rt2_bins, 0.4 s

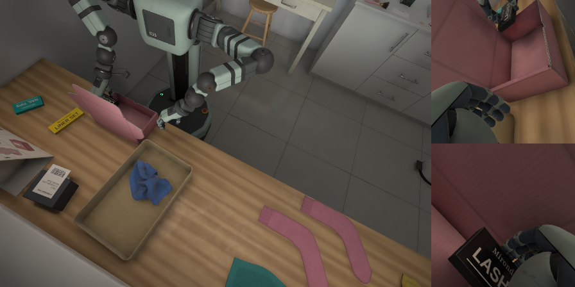R 468 -102 850, -1 0 -100, 99 -15 -1, 46, tips 12 10 105, 17 69 105, 3 69 105, -11 69 102. L 460 202 866, 0 0 -100, -50 87 -1, 44, tips 12 -11 104, 18 -67 105, 3 -67 105, -10 -68 102. Base. Camera 881 473 1664, -45 -7 -89, -35 93 11

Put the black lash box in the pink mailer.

0 131 186 120 127 127 136 153 128 126 129 128 129 128 128 128 128 128 129 128 128 128 128 128 128 128 115 128 128 128 128 128 128 128 128 128 128 128 128 128 128 128
